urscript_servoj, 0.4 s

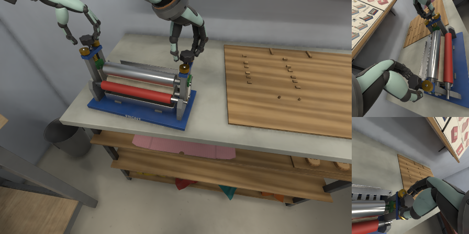R joints 141 30 -102 72 141 -122 159, 593 -23 194, -1 3 -100, 57 -82 -3, 41, tips 12 12 104, 18 66 105, 4 66 105. L joints 99 61 -47 63 132 -101 0, 670 246 195, 2 3 -100, -54 84 2, 41, tips 13 -13 104, 18 -66 105, 4 -67 105. Torso joints 125. Base. Head 0 34. Camera 234 2 401, 62 0 -78, 0 -100 0
servoj([2.4582, 0.5235, -1.7883, 1.2544, 2.4634, -2.1265, 2.7773]) # right
rq_move(126) # right
set_thumb([0.012, 0.012, 0.104]) # right
set_index([0.018, 0.066, 0.105]) # right
set_middle([0.004, 0.066, 0.105]) # right
servoj([1.7253, 1.0678, -0.8117, 1.0994, 2.2951, -1.7564, -0.0069]) # left
rq_move(124) # left
set_thumb([0.013, -0.013, 0.104]) # left
set_index([0.018, -0.066, 0.105]) # left
set_middle([0.004, -0.067, 0.105]) # left
set_torso([0.125])
set_base([0.000, 0.000, 0.0000])
set_head([0.0002, 0.6008])

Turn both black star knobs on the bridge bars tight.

servoj([2.4720, 0.5564, -1.7780, 1.2835, 2.4615, -2.1310, 2.7537]) # right
set_middle([0.004, 0.066, 0.106]) # right
servoj([1.7401, 1.0914, -0.8187, 1.1407, 2.2931, -1.7553, 0.0567]) # left
set_index([0.018, -0.067, 0.105]) # left
set_base([0.000, 0.000, -0.0003])
